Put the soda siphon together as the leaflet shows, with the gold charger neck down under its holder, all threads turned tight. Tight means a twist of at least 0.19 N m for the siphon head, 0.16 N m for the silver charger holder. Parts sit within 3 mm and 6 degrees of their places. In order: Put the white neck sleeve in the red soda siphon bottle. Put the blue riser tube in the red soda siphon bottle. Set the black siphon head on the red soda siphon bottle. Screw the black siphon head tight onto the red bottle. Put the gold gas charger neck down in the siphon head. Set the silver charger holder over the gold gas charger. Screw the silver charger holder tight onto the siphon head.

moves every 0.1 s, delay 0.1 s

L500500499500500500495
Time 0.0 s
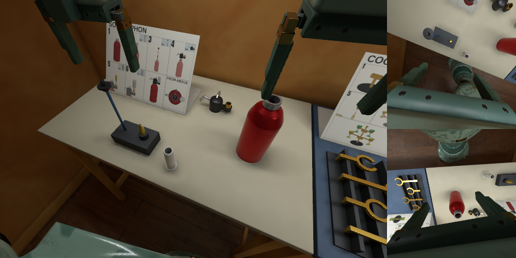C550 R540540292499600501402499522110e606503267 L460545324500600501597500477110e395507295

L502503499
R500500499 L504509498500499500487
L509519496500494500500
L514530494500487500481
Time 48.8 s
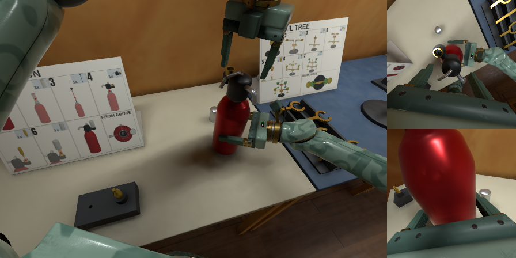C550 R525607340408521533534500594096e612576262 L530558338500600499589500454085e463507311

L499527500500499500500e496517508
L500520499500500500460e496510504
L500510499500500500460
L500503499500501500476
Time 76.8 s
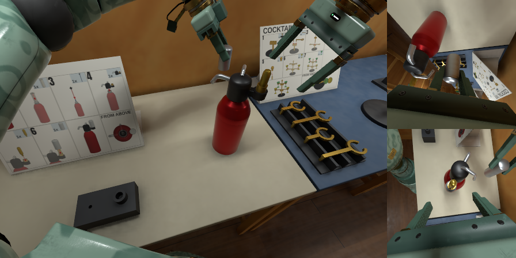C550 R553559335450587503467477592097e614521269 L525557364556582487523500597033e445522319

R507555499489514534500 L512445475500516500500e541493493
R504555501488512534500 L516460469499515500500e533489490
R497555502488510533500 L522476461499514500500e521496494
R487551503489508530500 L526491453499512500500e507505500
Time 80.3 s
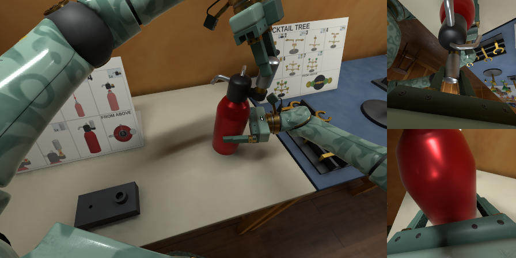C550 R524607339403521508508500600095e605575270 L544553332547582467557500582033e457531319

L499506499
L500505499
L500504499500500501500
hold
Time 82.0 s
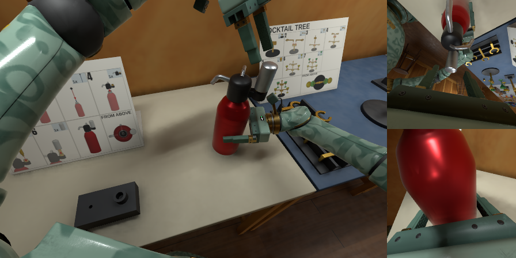C550 R524607338403521508508500600095e605575270 L538545336546583468557500582060e455526319

L504491496518516512500
L507494494522521517500
L508495494523523519500
L508496494520522518500
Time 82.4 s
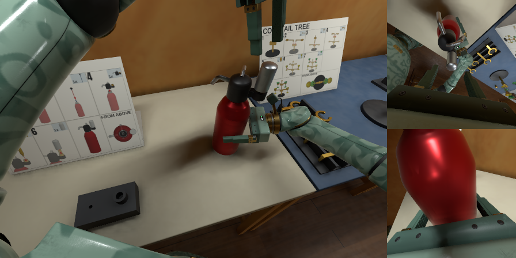C550 R524607339403521508508500600095e605575270 L539542336526594480574494567063e465516314

L507499494515519516500
L505504496509512511500
L502507498504505505500
R500499500 L500506499
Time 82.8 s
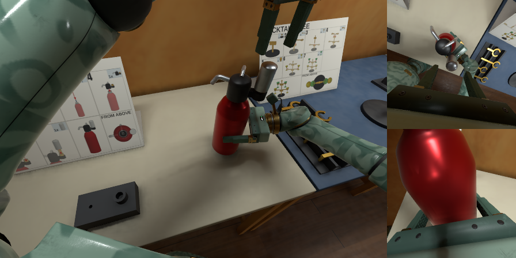C550 R524607339403521508508500600095e605575270 L542542334500600499590500544063e479511306

hold
hold
hold
hold
L500506499
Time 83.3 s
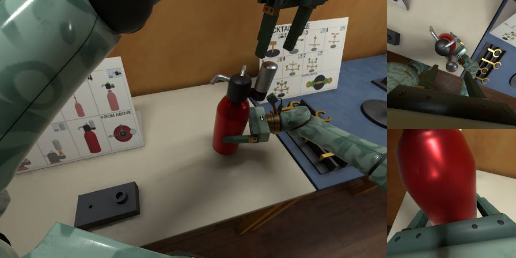C550 R524607339403521508508500600095e605575270 L542543333500600499590500543063e479512306

L500513499
L500520499
L500524499
L500520499
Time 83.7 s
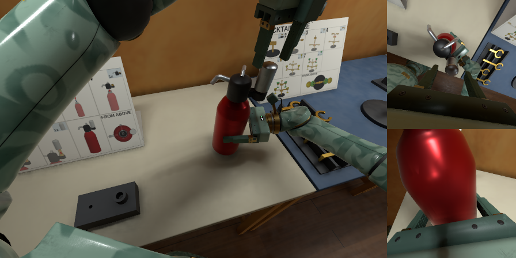C550 R524607339403521508508500600095e605575270 L543550333500600499590500543063e478515308

L500513499
L500506499
hold
hold
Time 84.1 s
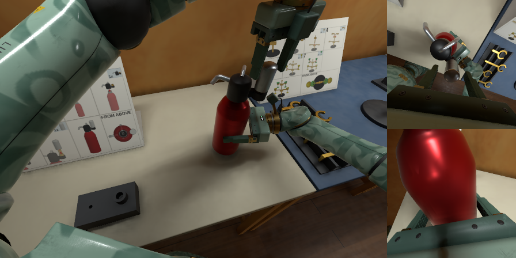C550 R524607339403521508508500600095e605575270 L543555333500600499590500543063e476519310

L500499499500500500460
L500500499500500500460
L500500499501500500473
hold
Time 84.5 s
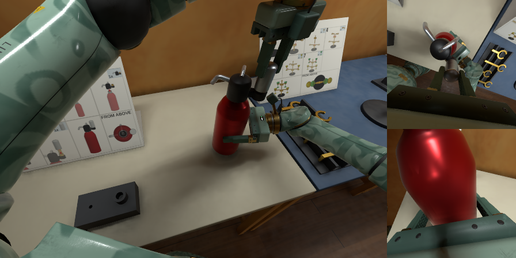C550 R524607339403521508508500600095e605575270 L543555333500600499590500543033e476519310

hold
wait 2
L500502500500503500500
L500502500500516500500e501509502
L499502499500531500500
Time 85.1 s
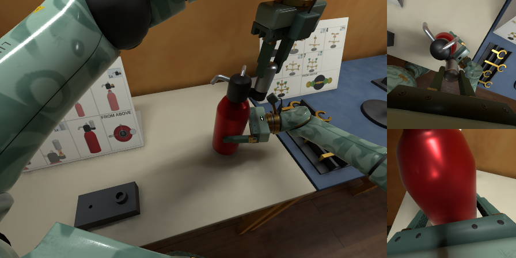C550 R524607339403521508508500600095e605575270 L543555333500600500591500542033e476519310

R500499499500500500500 L499502499500543500500
L500502499499551500500
L500502500499555500500
L500502500499556500500e503508500
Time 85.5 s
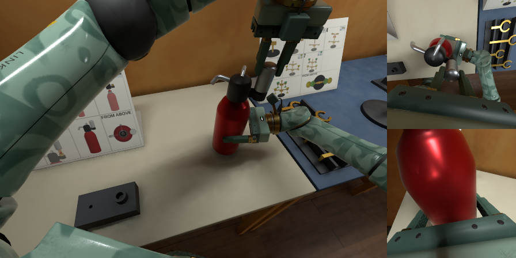C550 R524607339403521508508500600095e605575270 L543555333500600500599500484033e478523311

L500502499500555500500e500503501
L500502499500555500500e497501500
L500502500499556500500e500501500
L500502499499556500500e500501500
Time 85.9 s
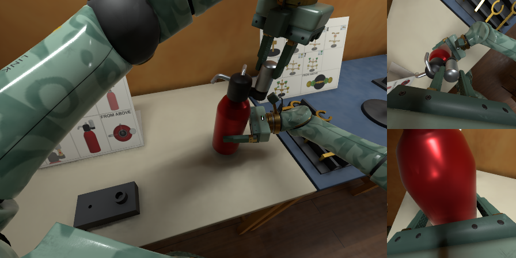C550 R524607339403521508508500600095e605575270 L543555333500600500556500417033e478525311

L500502499499555500500e499501500
L500502499499555500500e498502500
L499502499499555499500e500503502
L500502499499556500500e500502500
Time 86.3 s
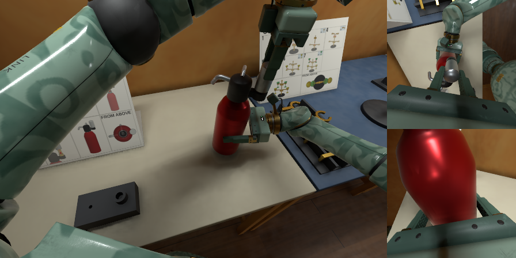C550 R524607338403521508508500600095e605575270 L543555333500600500486500401033e478525311

L500502499499556500500e499500500
L499501499499555500500e499500500
L499501499499555500500e500501500
L500501499499555500500e502504500
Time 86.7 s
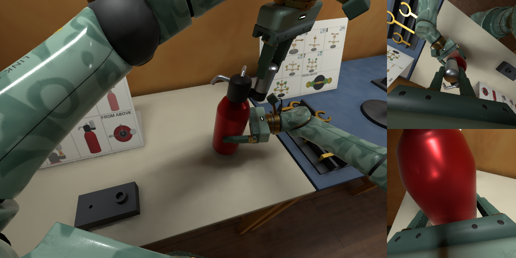C550 R524607339403521508508500600095e605575270 L543556333500600500412500452033e478525311

L500501498499555500500e501502500
L499501498499556500500e498501500
L499501499500556500500e498501500
L499501499499555500500e500500500
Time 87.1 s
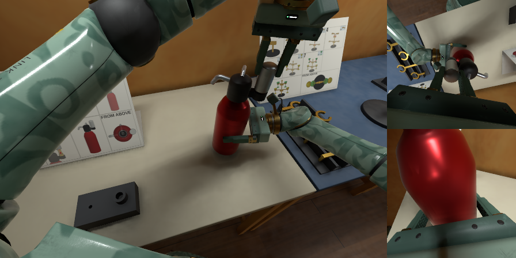C550 R524607338403521508508500600095e605575270 L543555333500600500405500533033e478525311

L499501499499555500500e499501500
L500501499499555500500e501501500
L500501499499555500500e501501500
L499501499499554500500e499503500
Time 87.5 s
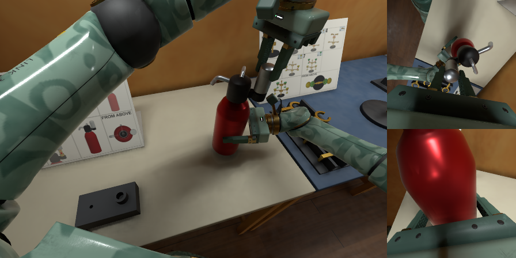C550 R524607339403521508508500600095e605575270 L543556333500600500460500592033e478526311

L499501499499548500500
L499501499499538500500
L499501499499522500500
hold
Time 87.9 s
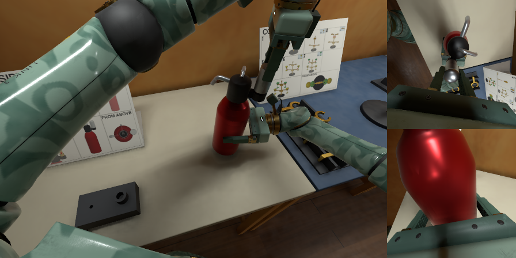C550 R524608339403521508508500600095e605575270 L543556333500600501529499596033e479528311

hold
L499501499499500500513
hold
hold
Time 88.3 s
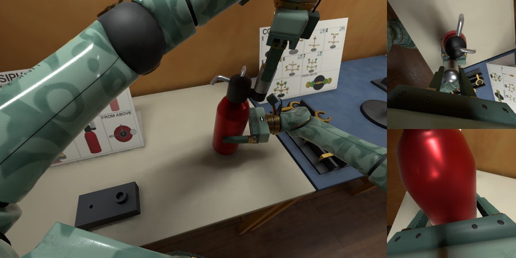C550 R524607339403521508508500600095e605575270 L543556333500600500536500593046e479529311

hold
L499499499500497500500
L500499499500484500500
L500499500500469500500
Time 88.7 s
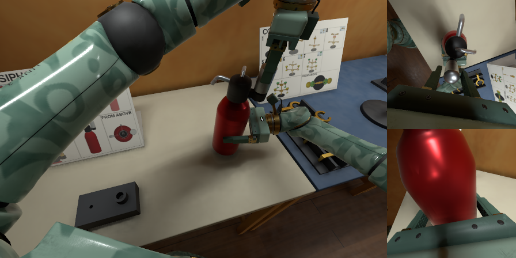C550 R524607339403521508508500600095e605575270 L543556333500600500535500594046e479529311

L499499500500457500500
L499499499500449500500
L500499499501446500500
L500499499501446500500
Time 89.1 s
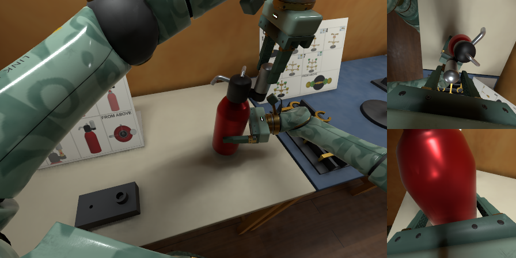C550 R524607339403521508508500600095e605575270 L543556333500600499475501597046e477524311

L499499499500446500500
L499499499500445500500e498481496
L500499499500445500500
L500498500500446500500
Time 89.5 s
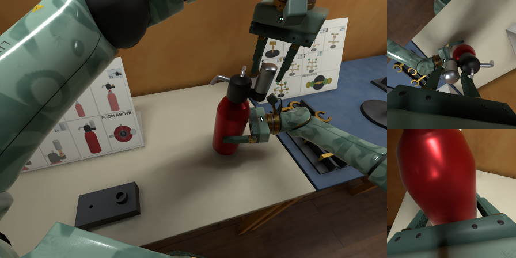C550 R524607339403521508508500600095e605575270 L543556333500600500412500548046e476517310

L499498500500446500500
L499499499500446500500e499496499
L500500499500445500500e500502501
L500500499500446501500e501501499
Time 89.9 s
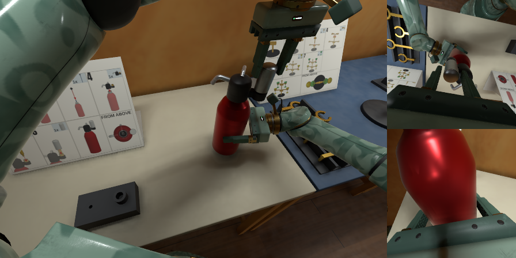C550 R524607339403521508508500600095e605575270 L543556333500600500405500468046e475512309

L500499499500446501500e502500499
L500499499500445500500e500500500
L499500499500445500500e499501501
L499500499500446501500e501501500
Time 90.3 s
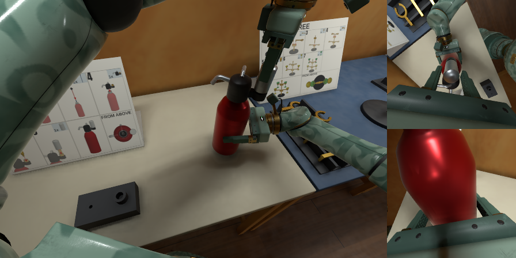C550 R524607339403521508508500600095e605575270 L543556333500600500459500409046e475512308

L500499499500446501500e502500499
L500499499500446500500e500499500
L499500499500452500500e500500501
L499500500500462500473
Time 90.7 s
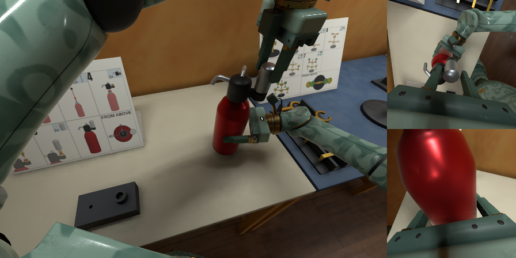C550 R524607339403521508508500600095e605575270 L543556333500600500538500408046e475512308

L500499499500478500500
L500499499
hold
L499499499500503500500
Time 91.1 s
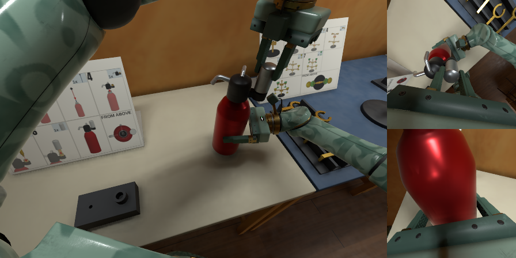C550 R524607339403521508508500600095e605575270 L543556333500600499569500427033e475511308

L500499499500517500500
L500499499500533500500
L500499499500546500500
L499499499500554499500
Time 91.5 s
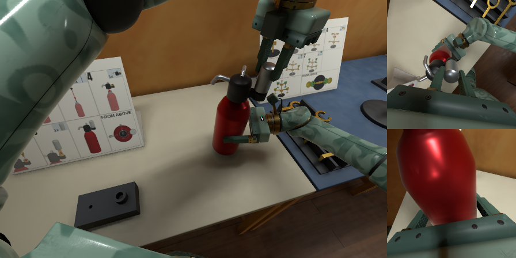C550 R524607338403521508508500600095e605575270 L543556333500600500548500412033e476513309

L499499499500557499500
L500500499500558500500
L500500499499557500500
L500500499499557500500
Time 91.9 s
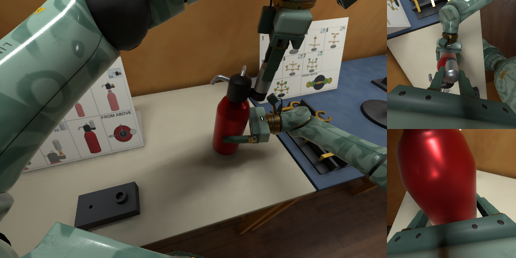C550 R524607338403521508508500600095e605575270 L543556333500600500467500405033e476520311

L499500499499558500500
L499500499499558500500e502510500
L500500499499557500500e500504499
L500500498500557500500e500501500
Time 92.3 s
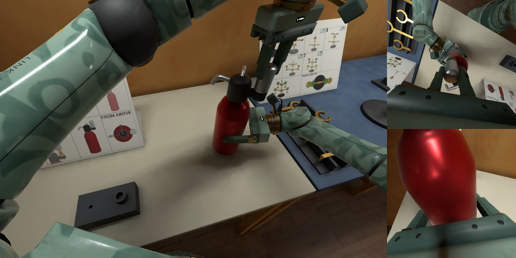C550 R524607339403521508508500600095e605575270 L543556333500600500407500463033e478526311

L500500498500558500500e499501500
L499500499499558500500e500500500
L499500499499558500500e501501500
L499500499499558500500e500500500
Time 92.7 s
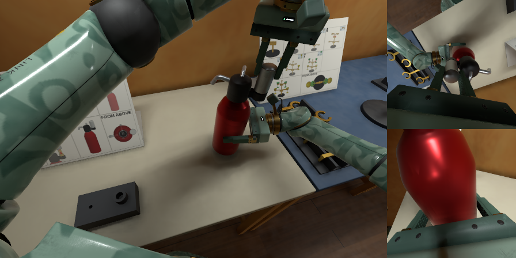C550 R524607339403521508508500600095e605575270 L543556333500600500412500547033e478526311

L500500499499558500500e499500499
L499500499499557499500e499501501
L499500499499558499500e499504501
L500500499499557500500
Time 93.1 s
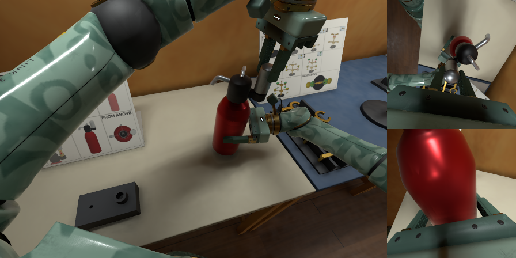C550 R524608339403521508508500600095e605575270 L543557333500600501479499598033e478526312

L500500499499550500500
L500500499499540500500
L499500499499524500500
hold
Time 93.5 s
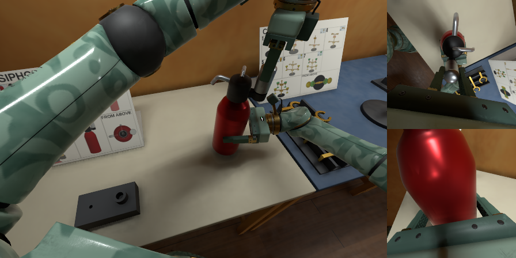C550 R524607339403521508508500600095e605575270 L543556333500600501550499586033e480530311

hold
hold
L499500499499500500513
hold
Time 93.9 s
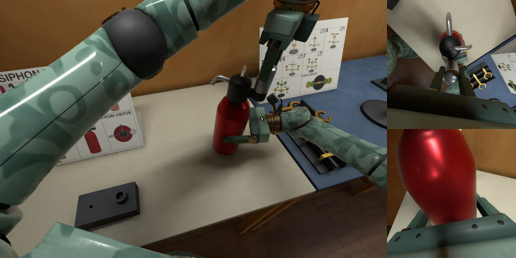C550 R524607339403521508508500600095e605575270 L543556333500600501557499582033e480531311

hold
hold
L500499499500491500500
L500499499500475501500
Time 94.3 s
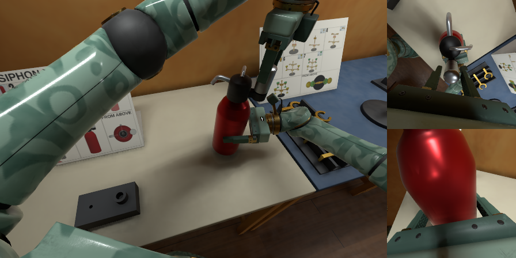C550 R524607339403521508508500600095e605575270 L543557333500600500556500583046e480531311

L499499499500460501500
L499499499500450500500
L499499499501445500500
L500499499501444500500
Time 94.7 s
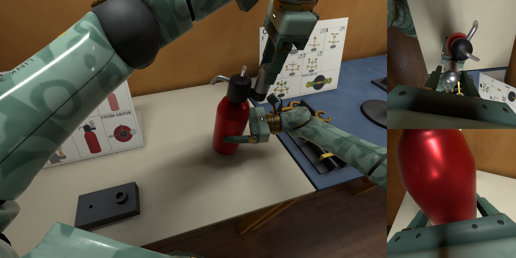C550 R524607339403521508508500600095e605575270 L543557333500600499496500600046e478526311

L500498499500443500500
L499498500500443500500
L499499500501444500500
L500499499501444500500
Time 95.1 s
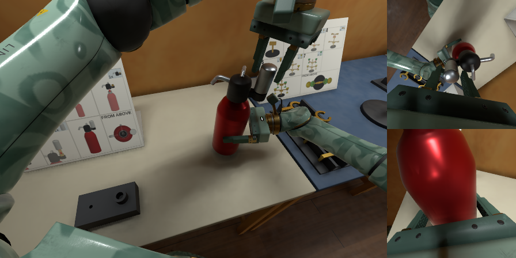C550 R524607339403521508508500600095e605575270 L543557333500600500422500563046e476519311

L500499499500443500500
L500499499500443500500
L499499499500443500500e500490497
L499499499500444500500e499496499
